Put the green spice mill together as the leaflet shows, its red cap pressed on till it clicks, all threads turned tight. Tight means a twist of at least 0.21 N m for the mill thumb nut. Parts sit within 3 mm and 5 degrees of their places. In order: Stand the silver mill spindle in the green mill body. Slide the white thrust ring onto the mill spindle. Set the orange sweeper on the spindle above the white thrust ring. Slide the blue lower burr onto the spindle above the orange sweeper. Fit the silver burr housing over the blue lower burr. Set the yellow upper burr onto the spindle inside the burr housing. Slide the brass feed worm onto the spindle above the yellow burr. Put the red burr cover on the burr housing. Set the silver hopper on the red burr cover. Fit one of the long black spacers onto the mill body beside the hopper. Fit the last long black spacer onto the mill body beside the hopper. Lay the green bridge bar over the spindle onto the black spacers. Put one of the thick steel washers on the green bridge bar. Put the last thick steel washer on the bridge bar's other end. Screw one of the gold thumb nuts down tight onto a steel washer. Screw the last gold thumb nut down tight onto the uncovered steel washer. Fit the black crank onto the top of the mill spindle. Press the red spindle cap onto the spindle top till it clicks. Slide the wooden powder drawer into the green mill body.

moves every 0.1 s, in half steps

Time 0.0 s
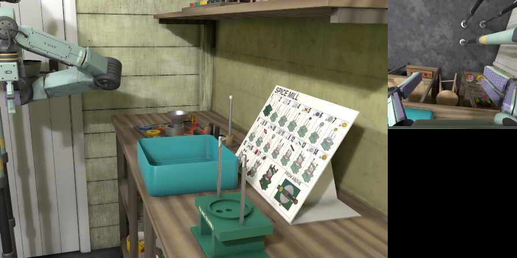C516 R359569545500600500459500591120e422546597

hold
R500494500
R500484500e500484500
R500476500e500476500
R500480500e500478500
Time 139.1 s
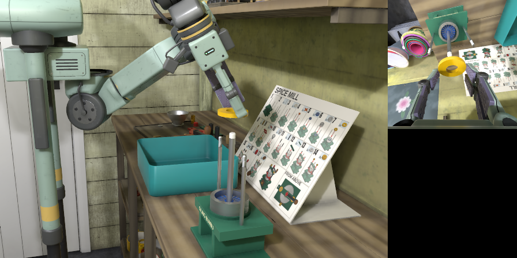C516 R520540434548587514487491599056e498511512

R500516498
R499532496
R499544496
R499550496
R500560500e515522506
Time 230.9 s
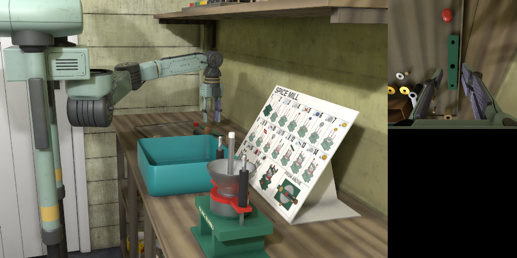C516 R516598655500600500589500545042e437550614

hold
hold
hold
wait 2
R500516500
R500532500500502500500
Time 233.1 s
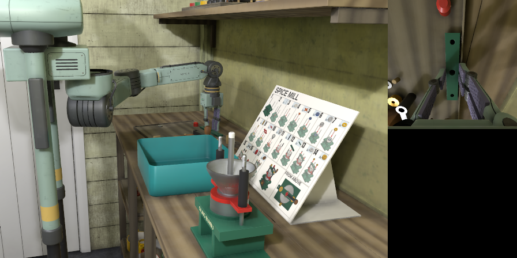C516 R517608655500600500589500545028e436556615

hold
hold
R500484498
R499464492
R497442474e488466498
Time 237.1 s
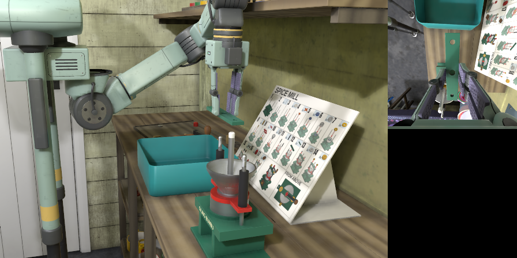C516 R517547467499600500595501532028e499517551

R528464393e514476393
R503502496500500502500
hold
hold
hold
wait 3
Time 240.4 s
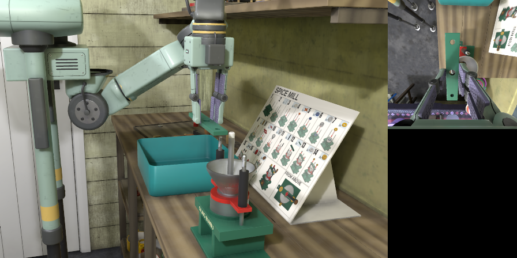C516 R508545436499600500596501530028e502515523

R563480457e495500450
R571494486498500498500e503510477
R569502505e505512495
R554504513
R536502513500500498500
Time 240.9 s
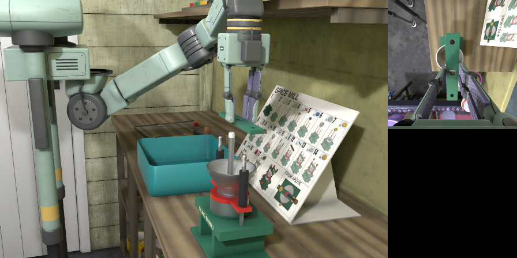C516 R523544434500600499596501530028e502516516

R521500507
R512500502
R506500501
hold
hold
hold
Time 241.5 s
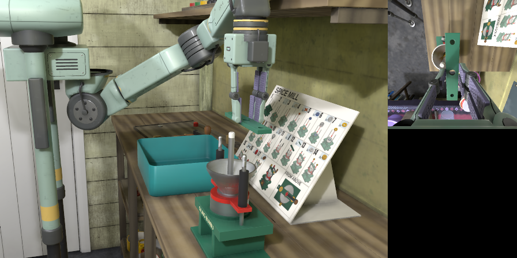C516 R525544435500600499596500529028e503517516

hold
hold
R484504500
R468510500
R466516501
R474518500
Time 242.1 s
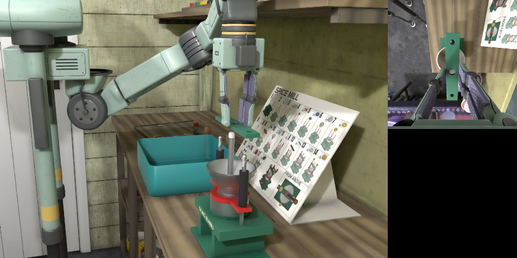C516 R520547435501600499596500529028e503517518

R486520500502500500500e501500506
R494522499504502497500e500500502
R500522498507500493500e499498494
R500522498509500493500e496496488
R500520498507500493500e499500490
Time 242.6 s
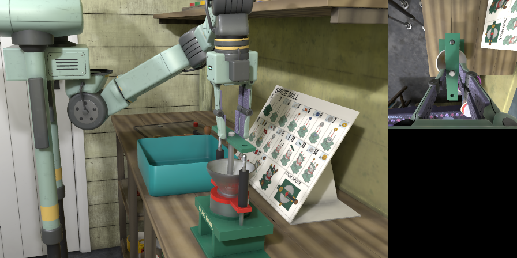C516 R519553434505600504596494529028e503517518

R500520500e504506497
R500518500e504506501
R500516500502500500500
R500510500
R500506500
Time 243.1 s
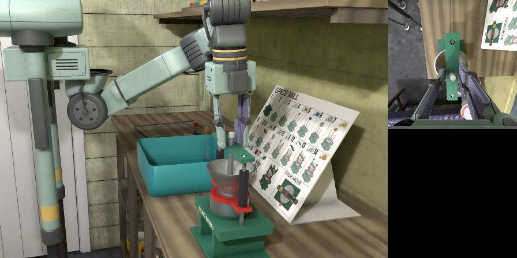C516 R519557434506600506595493529028e504519517

hold
hold
hold
R500506500
R500514498
R500518498
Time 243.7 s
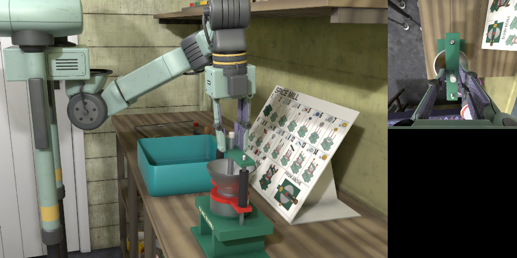C516 R519559434506600506595492529028e504520518

R498518498
R500514500498500502500
R502510502495500505500
R502506502493500507500
R502504502493500507500
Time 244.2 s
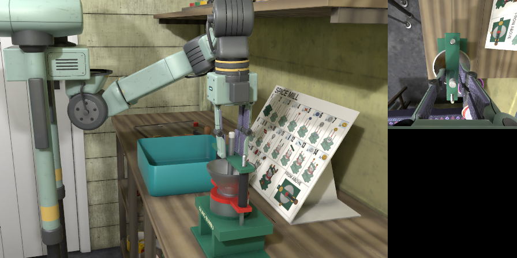C516 R519562434502600502596497529028e506522520

R500504502495500505500
R500502502496500503500
hold
hold
hold
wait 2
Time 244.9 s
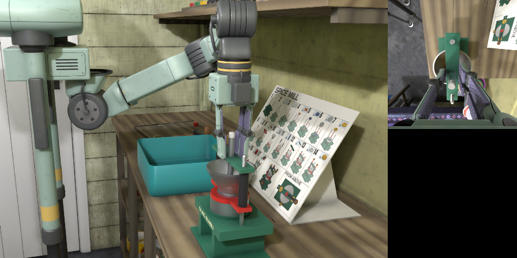C516 R519562435501600500596499529028e507524521

R500500500500500500511
hold
hold
hold
R500494502
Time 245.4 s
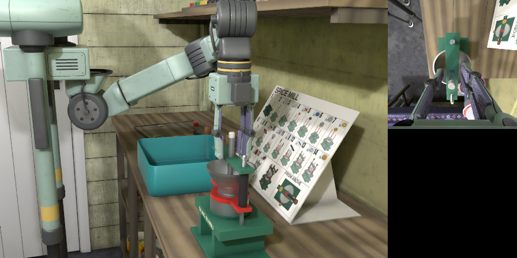C516 R519562435501600500596499529039e507524521

R499484506
R491482525498500500495e494486527
R481490555e494488559
R475498584500498500500e493494586
R469502601e489500600
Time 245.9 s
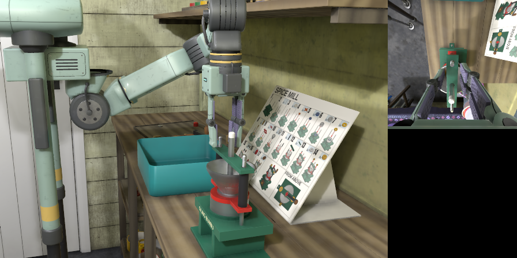C516 R515560448501600499595499530034e505522532

R466504609e484504609
R466506609e478510608
R465510612500498502500e472516607
R466512609e468522603
R468514609e463526600
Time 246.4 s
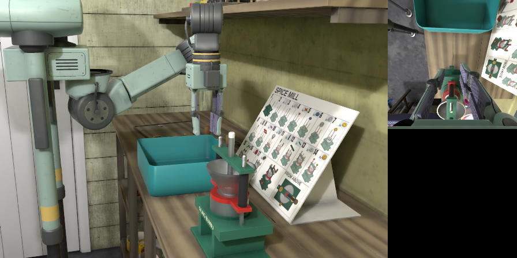C516 R506562476502600499595499531034e499525561

R469518611502498502500e455530601
R469520611e449536600
R469520611e431524600
R469520613e412514599
R471520613502498502500e396508595
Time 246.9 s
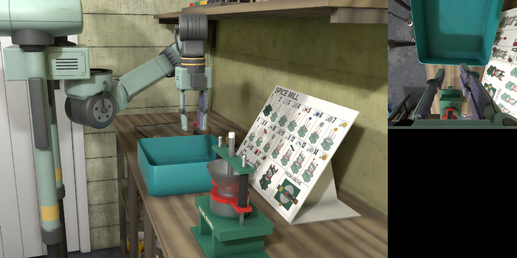C516 R498567506501600499595499532034e483532588

R471520613e383508588
R473520611e373504576
R473520611e362504567
R473520611e362510553
R473520613502498502500e356510542
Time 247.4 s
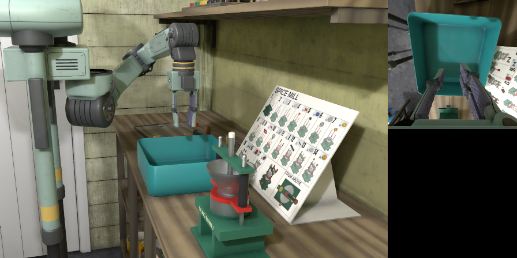C516 R491572535501600499595499533034e448534608

R474520608e360508527
R477522610e361510517
R477520610500498500500e369506502
R477520610e374502491
R477520610e391506484
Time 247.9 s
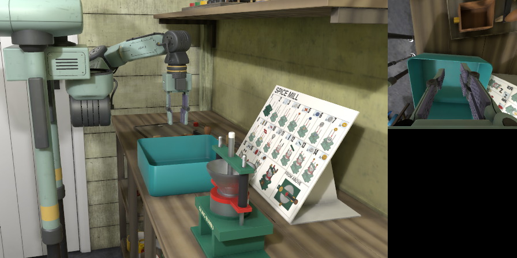C516 R485578564501600499594500534034e413537612

R479520612e404502479
R480520610502498502500e423502480
R479520612e437514484
R479520612502498500500e445506481
R483520611e455494480
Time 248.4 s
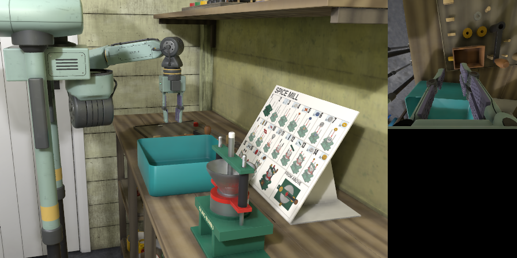C516 R479583593500600499594500535034e392540607

R483520611e468502486
R483522613502498500500e479522497
R483522611e490524501
R485520611e497522504
R485520611e503518506
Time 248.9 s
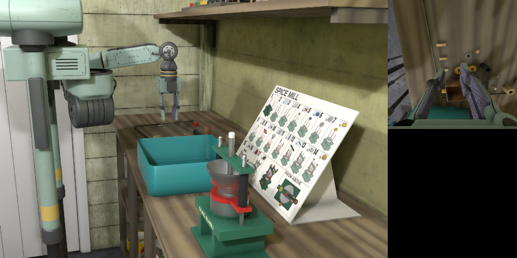C516 R474589623500600499593500536034e387543605

R487522611502498500500e511516509
R489522611e518518512
R489520611e526514515
R489520611e530516516
R490520608502498500500e537512517
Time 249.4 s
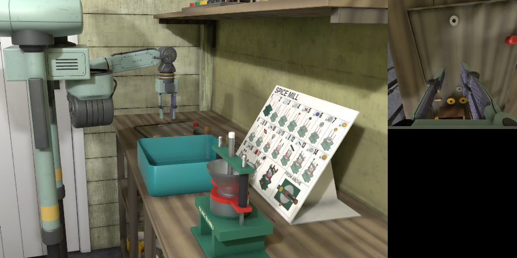C516 R470594652500600498593500537034e391548608

R492520606e543512518
R494518592e540508515
R497516565
R500512542
R505512520
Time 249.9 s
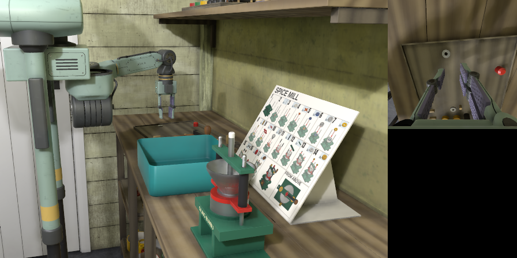C516 R468599670500600499593500538034e400550612

R505512507
hold
R502502500
hold
hold
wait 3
